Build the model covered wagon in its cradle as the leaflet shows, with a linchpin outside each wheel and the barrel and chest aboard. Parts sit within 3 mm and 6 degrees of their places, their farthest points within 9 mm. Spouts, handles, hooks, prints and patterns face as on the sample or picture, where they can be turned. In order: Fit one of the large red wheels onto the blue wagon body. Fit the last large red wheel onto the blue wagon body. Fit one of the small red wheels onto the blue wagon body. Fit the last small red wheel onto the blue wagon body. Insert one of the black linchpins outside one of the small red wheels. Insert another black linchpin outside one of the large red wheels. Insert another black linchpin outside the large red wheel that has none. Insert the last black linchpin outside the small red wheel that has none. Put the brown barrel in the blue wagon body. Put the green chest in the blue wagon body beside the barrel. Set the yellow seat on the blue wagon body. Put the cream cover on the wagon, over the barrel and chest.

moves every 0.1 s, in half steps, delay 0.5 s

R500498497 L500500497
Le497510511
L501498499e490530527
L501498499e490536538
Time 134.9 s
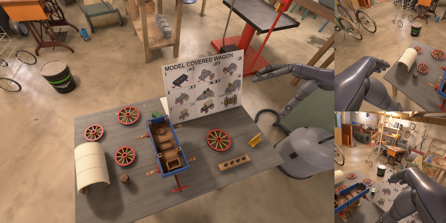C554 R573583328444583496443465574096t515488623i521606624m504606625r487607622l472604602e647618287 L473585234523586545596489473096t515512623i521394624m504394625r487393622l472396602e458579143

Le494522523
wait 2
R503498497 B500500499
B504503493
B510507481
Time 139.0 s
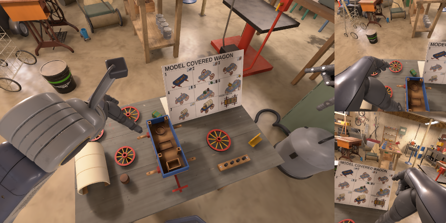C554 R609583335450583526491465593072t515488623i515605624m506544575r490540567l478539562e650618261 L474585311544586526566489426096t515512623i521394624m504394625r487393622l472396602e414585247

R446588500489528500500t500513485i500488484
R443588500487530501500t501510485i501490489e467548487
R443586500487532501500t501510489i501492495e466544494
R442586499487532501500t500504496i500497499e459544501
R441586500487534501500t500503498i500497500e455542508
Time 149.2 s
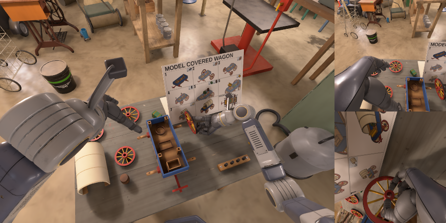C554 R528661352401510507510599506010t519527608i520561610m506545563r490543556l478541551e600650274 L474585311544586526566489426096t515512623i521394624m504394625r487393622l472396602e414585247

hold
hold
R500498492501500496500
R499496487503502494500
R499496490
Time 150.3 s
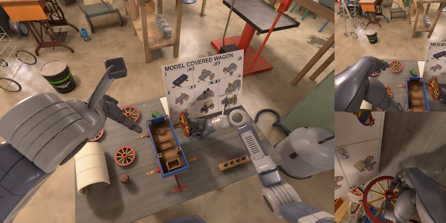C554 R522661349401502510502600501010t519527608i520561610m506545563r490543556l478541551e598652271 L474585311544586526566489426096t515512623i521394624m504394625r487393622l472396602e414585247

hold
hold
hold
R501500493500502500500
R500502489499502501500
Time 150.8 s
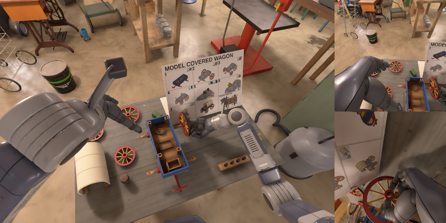C554 R522661350400503509504600501010t519527608i520561610m506545563r490543556l478541551e598651273 L474585311544586526566489426096t515512623i521394624m504394625r487393622l472396602e414585247

R496500490
R493498493
R492498494
R490498496
R489500494
R489500494
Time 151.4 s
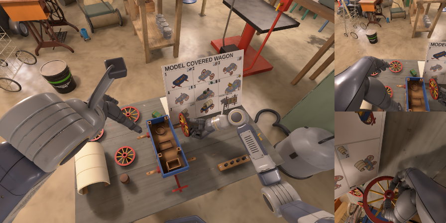C554 R522662349401503510503600500010t519527608i520561610m506545563r490543556l478541551e598651272 L474585311544586526566489426096t515512623i521394624m504394625r487393622l472396602e414585247

R490500493
R490500493
R492498494
R492498494
R490500496
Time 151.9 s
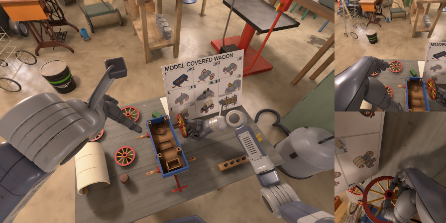C554 R519661348401503510503600501011t519527608i520561610m506545563r490543556l478541551e597652272 L474585311544586526566489426096t515512623i521394624m504394625r487393622l472396602e414585247

R490500496
R492498494
R490498493
R489498494
R490498496
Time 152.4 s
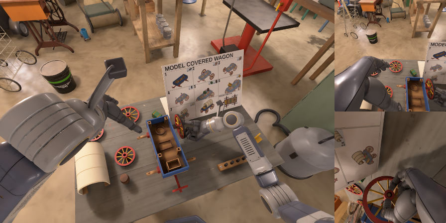C554 R516661347401503510503600501011t519527608i520561610m506545563r490543556l478541551e596652271 L474585311544586526566489426096t515512623i521394624m504394625r487393622l472396602e414585247

R492498494
R492500494
R492500494
R492500494
hold
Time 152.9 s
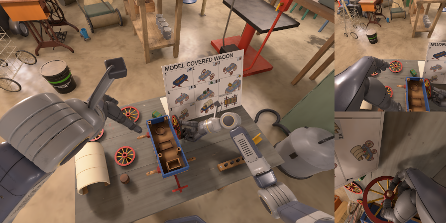C554 R513661346401503510503600501011t519527608i520561610m506545563r490543556l478541551e595652272 L474585311544586526566489426096t515512623i521394624m504394625r487393622l472396602e414585247

hold
R501498499500500500500
hold
hold
hold
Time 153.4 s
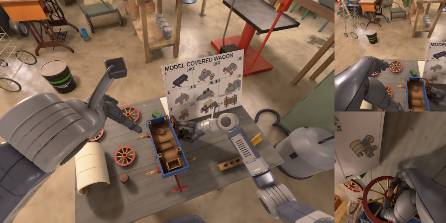C554 R511661345401503510503600501011t520527608i520561610m506545563r490543556l478541551e594652271 L474585311544586526566489426096t515512623i521394624m504394625r487393622l472396602e414585247

hold
hold
R500500497t499504498i500492496
Rt500499500i500499500
Rt500498500i500501500
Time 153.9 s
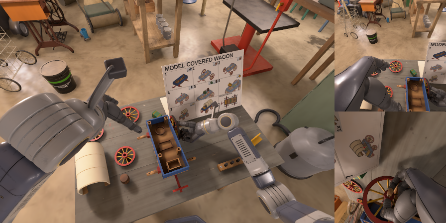C554 R511661345401503510503600501011t520527608i520561610m506545563r490543556l478541551e594652271 L474585311544586526566489426096t515512623i521394624m504394625r487393622l472396602e414585247

Rt500497500i500503500
Rt499496500i500504499
Rt498493500i499511499m500499503r500499502l500499501
Rt497492500i498509498m500499507r500500504l501497503
Rt497494499i498505498m500498507r500499504l500498505
Rt497497498i498500499m500500506r500497504
Rt498503498m500500505r500498506l500500506
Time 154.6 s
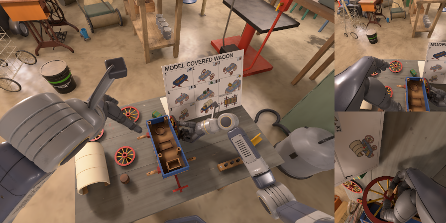C554 R511661345401503510503600501014t520525608i520563610m506545563r490543556l478541551e594652271 L474585311544586526566489426096t515512623i521394624m504394625r487393622l472396602e414585247

Rt499504499i499497499l501500504
Rt500507499i500494498m500500499r500501500l501501500
Rm500500497r500500497
Rm500500497r500500497l501500497
R511496500t500504500i500499500m500500497r500500497l501500498
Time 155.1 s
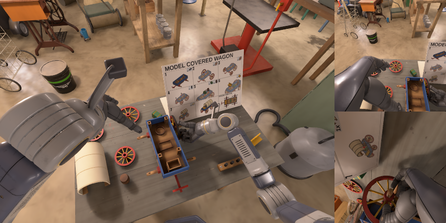C554 R511662345401503510503600501026t516516607i517572608m506543571r490540562l478539556e594652271 L474585311544586526566489426096t515512623i521394624m504394625r487393622l472396602e414585247

R527494507t501499501i499505502m500500504r500500502l500500502
R541490513r499501504l500500504
R549490516
R540492511t500499500i500501500r500500502
R518494504
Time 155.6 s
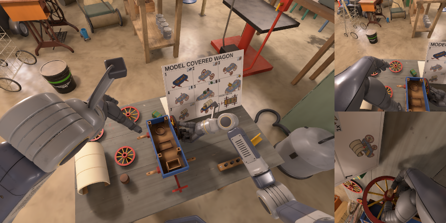C554 R511661345401503510503600501016t516524606i518566606m506543570r490540562l479539556e595652271 L474585311544586526566489426096t515512623i521394624m504394625r487393622l472396602e414585247

hold
hold
hold
Lm500501500
Li498500500m500515500r500508501l500501501
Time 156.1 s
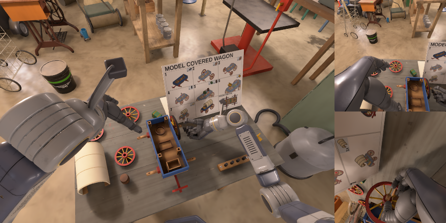C554 R521659348401503510503600501019t517523607i517571608m506543575r490541566l479539560e597651272 L474585311544586526566489426096t515512623i521394624m504394625r487393622l472396602e414585247

Li496500500m500547485r500538496l502520507
Li495500500m501554465r502562471l505552498
Lm502539454r502552450l507561471
Li498500500m502516466r503524452l505539452
Ll502512465
Ll500499484
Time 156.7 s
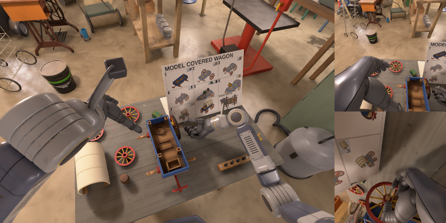C554 R521659348401503510503600501019t517523606i517571608m506543575r490541566l479539560e597651272 L474585311544586526566489426096t515512623i520394624m504405625r487400622l472397603e414585247

hold
R504492496504498496500i500501500 L499510507500498500500t500492501i500508501m500500499l500499497e496496490
R510480490510496490500 L493532524500496500500t500488502i500511502e494496483
R508468486514492486500 L484552541500492503500t500487501i500513501e496508490
R501460479518488479500 L479566552501490504500t500489497i500513492
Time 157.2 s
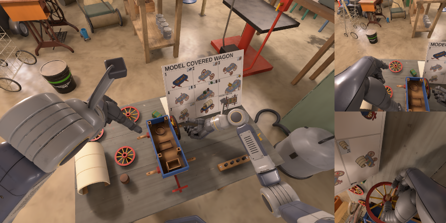C554 R521659348401503510503600501019t517523606i517571608m506543575r490541566l479539560e597651272 L474585311544586526566489426072t515512623i515395624m506456575r490460567l479462564e414585247

R493456473521486476500 L477574559500486506500t500490491i500511489
R487456470523486475500 L477576562499484504500t501488483i501511483
R486458469523486475500 L479576564499484504500t501491485i501510489
R484458467523486475500 L477574565500484506500t500489491i501509495
R482460467521486476500 L476572566500484506500t499497498i500501499r500500499
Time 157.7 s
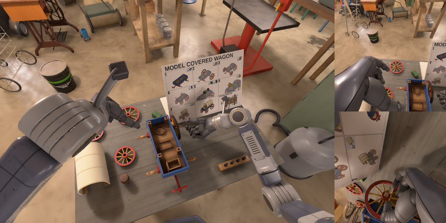C554 R522655346401511506512599509020t517523606i517572608m506543575r490541566l479539560e599650274 L471594318541587528569490429052t515499625i515409625m506456574r490460566l478461560e413587245

R480462466521486476500e499472535 L475568571501482504500t500489497i501508497m500500497r500500498l501500498
R479466465521486476500 L476570569501482504500t500498499i500502499m499500500r500499500l501500500
R480468463521486476500 L479576561500484506500t501495498i501508498m500500499r500499499l500500499
R482476465518488479500 L480584554501484507500t500502501i499498502m500500502r500500501l500500501
R483486469516492484500 L483588548501482507500t500501501e528528531
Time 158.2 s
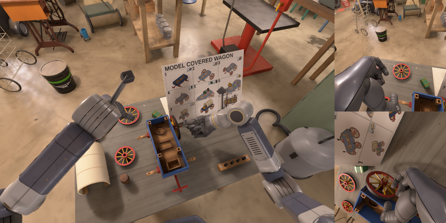C554 R518644338406535498533589533020t517523606i517572608m506543575r490541566l479539560e598645281 L464615336534589532579492439025t516481607i517427608m506456574r490460566l478461560e417596252

R490494479510494490500 L484588547500484506500i499496501m500500501
L486588548500484506500
R500500497 L486590548500484506500
R501500499 L486586545501484504500e544528535
L487576538500486503500e542522531
